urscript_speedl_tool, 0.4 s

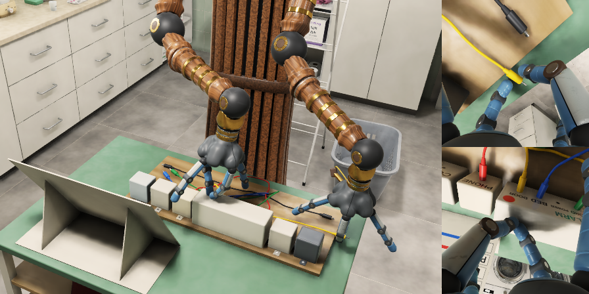R 15 880 1111, -18 98 -11, 56 1 -83, 0, tips 0 -6 179, 125 0 173, 0 9 178, -124 0 173. L 399 974 1059, -5 100 2, 43 0 90, 21, tips 0 20 179, 145 0 158, 0 -20 179, -143 0 160. Camera 1854, 3 55 84, 100 -5 0

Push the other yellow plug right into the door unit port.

speedl(in_tool([0.000, 0.000, 0.000, 0.00, 0.00, 0.00]), a=5) # right
rq_move(255) # right
set_thumb([0.000, 0.000, 0.000]) # right
set_index([0.000, 0.000, 0.000]) # right
set_middle([0.000, 0.000, 0.000]) # right
set_ring([0.000, 0.000, 0.000]) # right
speedl(in_tool([0.003, 0.000, 0.006, 0.00, 0.00, 0.00]), a=5) # left
rq_move(228) # left
set_thumb([0.000, 0.000, 0.000]) # left
set_index([0.003, 0.000, -0.001]) # left
set_middle([0.000, 0.000, 0.000]) # left
set_ring([-0.002, 0.000, -0.004]) # left
